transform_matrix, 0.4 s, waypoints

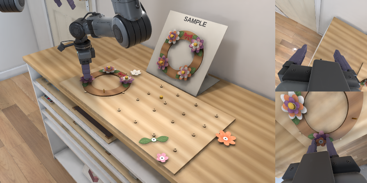R 170 -20 57, 0 0 -100, -67 -75 1, 35. L 508 380 222, 45 0 -89, 0 -100 0, 94. Base. Camera -539 -684 612, 72 40 -57, 49 -87 0
right matrix: 0.746 -0.666 -0.005 0.170 -0.666 -0.746 -0.003 -0.020 -0.002 0.005 -1.000 0.057; gripper: 0.035
left matrix: 0.892 0.001 0.452 0.508 0.001 -1.000 0.000 0.380 0.452 0.001 -0.892 0.222; gripper: 0.094
base: 0.000 0.000 0.000

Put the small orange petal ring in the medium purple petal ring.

right matrix: 0.751 -0.660 -0.005 0.170 -0.660 -0.751 -0.003 -0.020 -0.002 0.005 -1.000 0.052; gripper: 0.032
left matrix: 0.892 0.001 0.452 0.507 0.001 -1.000 0.000 0.380 0.452 0.000 -0.892 0.222
